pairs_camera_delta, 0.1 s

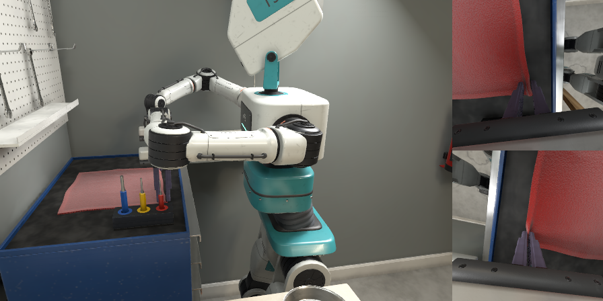R -269 67 1257, -2 95 32, -97 7 -25, 4. L -201 149 1010, -2 95 31, 97 -6 25, 19. Base. Camera 477, 1 -95 -32

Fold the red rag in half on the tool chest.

R: position x=+1 y=+2 z=+2 rotation rx=+0.1 ry=+0.2 rz=-0.5 grip=-4 | L: position x=+0 y=+2 z=+1 rotation rx=+0.0 ry=+0.1 rz=-0.4 grip=-18 | base forward=+0 left=+0 turn_left=+0.0
